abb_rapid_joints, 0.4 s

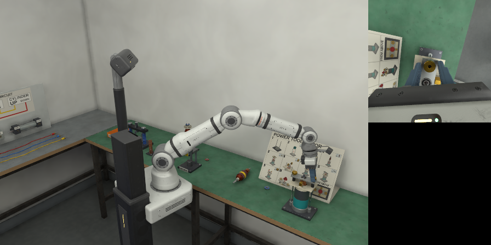R joints 46 51 58 -5 59 -160, 560 -547 1020, 9 -20 -98, -90 -43 0, 36. Torso joints 528. Base. Camera -795 -1213 1899, 59 71 -38, 77 -64 -3
MoveAbsJ [46.4,50.7,58.3,-4.6,59.2,-159.8], vmax, fine, tool0;
g_MoveTo 35.7;
Set_torso [528.2];
Set_base [0.0,0.0,0.0];

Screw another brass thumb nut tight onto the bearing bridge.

MoveAbsJ [47.6,61.4,36.7,-0.1,81.6,-163.0], vmax, fine, tool0;
Set_base [-0.1,0.0,0.0];
